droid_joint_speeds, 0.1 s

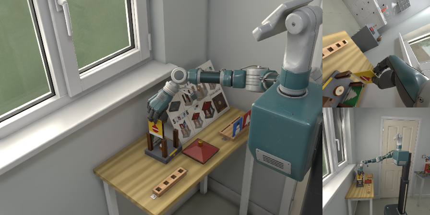R joints 57 35 -60 68 98 -56 -82, 654 -98 217, 33 10 -94, -2 99 10, 0, tips 15 38 124, 24 52 125, 6 53 125, -10 43 56, -22 42 51. Torso joints 826. Base. Camera -240 871 1192, 54 -62 -57, -77 -64 -5

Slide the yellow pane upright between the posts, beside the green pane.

[-0.05, -0.03, 0.00, -0.05, -0.01, 0.04, -0.06, 0.99, 0.000, 0.000, 0.000, 0.000, 0.000, 0.000, 0.000, 0.000, 0.000, 0.000, 0.000, 0.000, 0.000, 0.000, 0.000, 0.000, 0.000, 0.000, 0.00]
